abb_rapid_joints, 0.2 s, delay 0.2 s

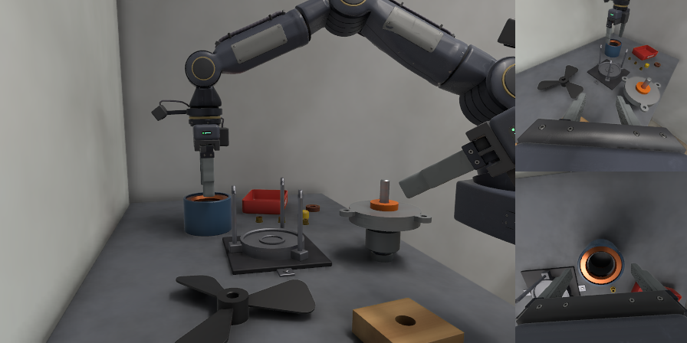R joints 23 48 -1 58 -19 66 -2, 568 -456 94, 0 0 -100, -25 -97 0, 110. L joints 21 43 41 123 -42 -7 -23, 443 -36 157, 35 -77 -53, -91 -41 0, 56. Torso joints 486. Base. Camera 790 266 235, -42 -90 -15, -91 42 -1
T_ROB_R: MoveAbsJ [22.9,48.4,-1.2,58.1,-19.4,66.3,-2.4], vmax, fine, tool0;
T_ROB_R: g_MoveTo 109.7;
T_ROB_L: MoveAbsJ [21.5,43.1,40.7,123.3,-41.9,-6.9,-22.9], vmax, fine, tool0;
T_ROB_L: g_MoveTo 55.8;
Set_torso [486.2];
Set_base [0.0,0.0,0.0];

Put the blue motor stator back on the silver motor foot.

T_ROB_R: MoveAbsJ [23.4,48.7,-1.0,58.4,-19.1,65.6,-2.8], vmax, fine, tool0;
T_ROB_L: MoveAbsJ [21.5,43.1,40.8,123.2,-42.0,-6.9,-23.0], vmax, fine, tool0;
Set_base [-0.2,0.0,0.0];
